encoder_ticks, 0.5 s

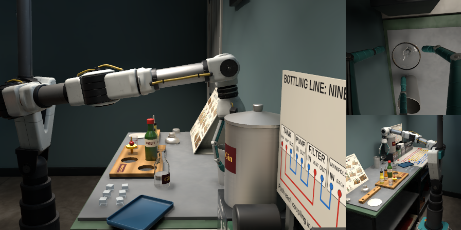R joints 105 30 -93 30 -89 89 32, 796 -347 148, 17 -3 -99, -83 53 -16, 102, tips 0 -57 199, 49 29 199, -50 29 199. Torso joints 290. Base. Camera 615 -1276 481, -2 98 -19, 100 2 -2
3243,2388,988,2387,1032,3057,2413,102,0,-57,199,49,29,199,-50,29,199,290,0,0,2048

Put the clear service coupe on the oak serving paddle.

3215,2409,988,2430,1030,3027,2437,86,0,-51,199,44,26,199,-44,26,199,290,0,0,2048
